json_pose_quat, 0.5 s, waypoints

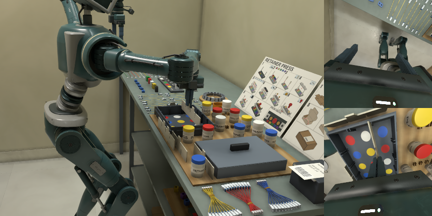R 417 -235 100, 0 0 -100, 99 -16 0, 2. L 240 258 325, 0 0 -100, 0 -100 0, 110. Base. Camera -271 -1431 566, 40 85 -34, 91 -41 4
{"right": {"position": [0.417, -0.235, 0.100], "rotation": [0.001, -0.761, -0.648, 0.002], "gripper": 0.002}, "left": {"position": [0.240, 0.258, 0.325], "rotation": [0.000, 1.000, 0.000, 0.000], "gripper": 0.110}, "base": [0.000, 0.000, 0.000]}

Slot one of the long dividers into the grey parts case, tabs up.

{"right": {"position": [0.418, -0.235, 0.070], "rotation": [0.001, -0.761, -0.649, 0.001], "gripper": 0.017}}
